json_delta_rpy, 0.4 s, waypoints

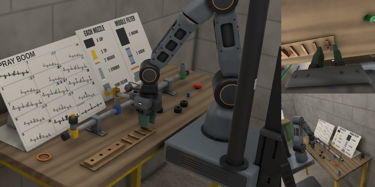R 288 145 41, -1 -1 -100, 0 -100 1, 29. Base. Camera -519 1366 798, 52 -75 -41, -81 -59 5

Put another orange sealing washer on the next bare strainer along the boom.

{"arm": {"position": {"x": 1.2, "y": -0.5, "z": -14.7}, "rotation": {"roll": 0.2, "pitch": 0.0, "yaw": 0.0}}}
